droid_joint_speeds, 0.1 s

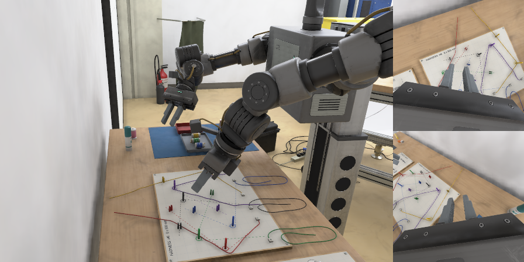R joints 70 16 -64 113 -70 -39 -72, 536 55 163, 47 61 -64, 82 -57 6, 22. L joints -35 116 17 123 -33 -2 -74, 483 406 134, 42 -25 -87, -52 -86 -1, 22. Torso joints 686. Camera 592 1067 548, -14 -91 -38, -99 14 2

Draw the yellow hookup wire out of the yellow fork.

[0.20, -0.62, -0.32, -0.77, -0.15, -0.24, 0.69, 0.80, 0.08, -0.06, 0.00, -0.15, 0.02, 0.11, -0.08, 0.80, -0.008]
